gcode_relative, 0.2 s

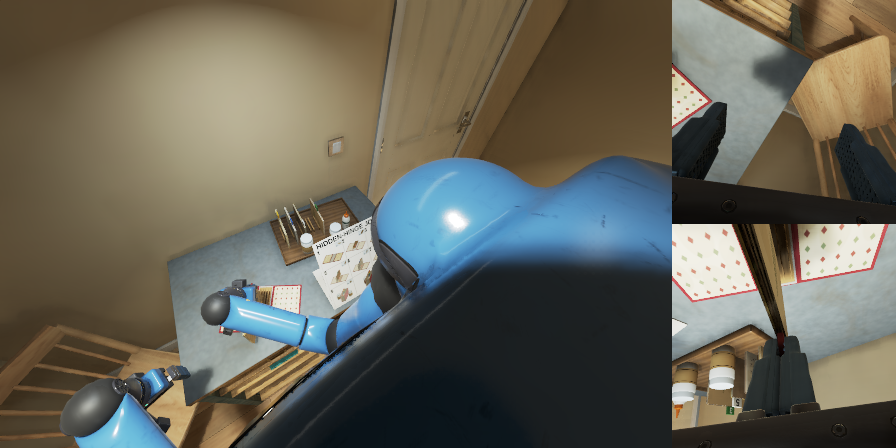R 510 -114 165, 39 -42 -82, 73 68 0, 4. L 432 191 202, 19 -1 -98, 5 100 0, 94. Base. Head -50 50. Camera 80 -58 902, 41 -49 -77, -77 -64 0

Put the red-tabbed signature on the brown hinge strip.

T1 G91 G1 X18.5 Y-13.3 Z-2.1 A0.0 B0.0 C-0.3 S4.0
